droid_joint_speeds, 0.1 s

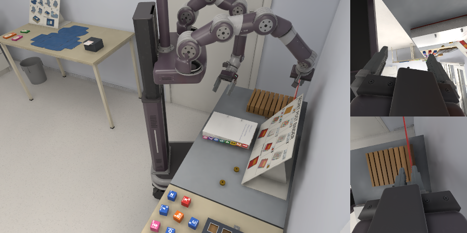R joints 3 60 8 67 -134 -42 78, 622 -109 237, 21 47 -86, 91 -42 -1, 16. L joints -12 47 57 78 69 49 -21, 249 -11 116, -44 -63 -65, 65 -71 25, 94. Torso joints 831. Base. Camera 56 -1239 1016, -5 75 -66, 100 3 -5

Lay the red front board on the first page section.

[-0.02, 0.01, 0.01, -0.02, 0.01, 0.04, -0.01, 0.83, 0.00, 0.00, 0.00, 0.00, 0.00, 0.00, 0.00, 0.00, 0.000, 0.000, 0.000, 0.00]
